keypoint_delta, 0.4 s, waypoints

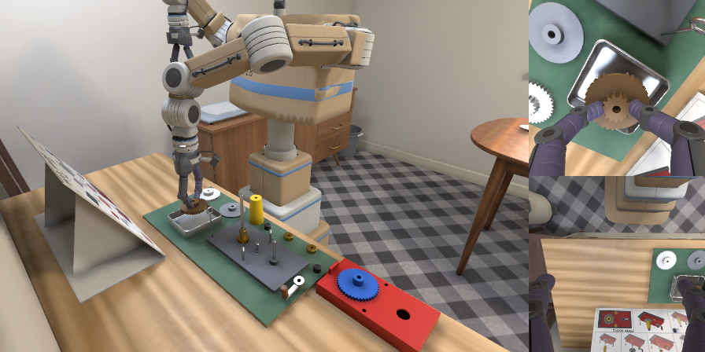R -252 184 1022, 0 100 0, 68 0 -73, 126, tips 0 -74 146, 0 74 147. L -189 438 697, 0 100 0, -23 0 -97, 23, tips 0 19 145, 0 -20 146. Base. Camera 522, 0 47 88, 100 0 0

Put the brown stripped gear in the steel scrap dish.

R501500500498500500498500500i500500500 L499532500503499514496499485t500489496i500518494 B501500500
